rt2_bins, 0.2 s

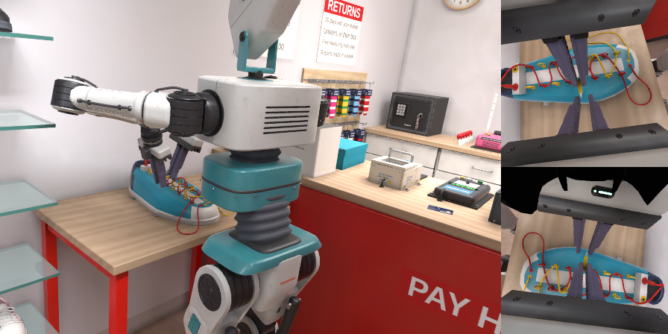R 461 2 907, 15 28 -95, 98 10 18, 7. L 455 51 888, 18 -33 -93, -98 -10 -16, 20. Base. Camera -769 788 1357, 70 -67 -26, -67 -74 10

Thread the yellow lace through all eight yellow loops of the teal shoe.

0 130 111 157 129 121 130 254 128 128 128 128 128 128 214 128 128 128
